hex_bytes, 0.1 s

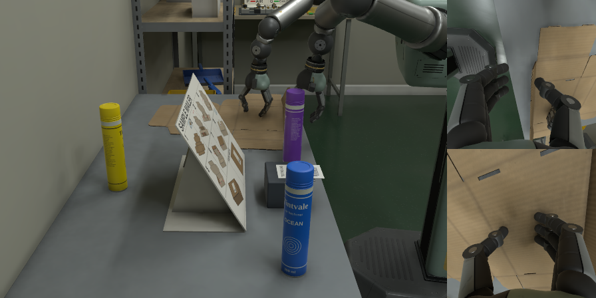R 114 600 1728, -8 100 3, 95 8 -31, 46, tips 0 -33 145, 23 30 147, 0 31 147, -23 30 146. L 256 526 1470, -15 99 4, -96 -16 22, 45, tips 0 32 145, 23 -30 147, 0 -30 147, -23 -30 147. Base. Camera 624, 0 40 91, 100 1 0

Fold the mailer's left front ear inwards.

804809811800800800A378008008008008008008008008008008008008098028E17D5802807A43800800800800800800800800800800800800800800800
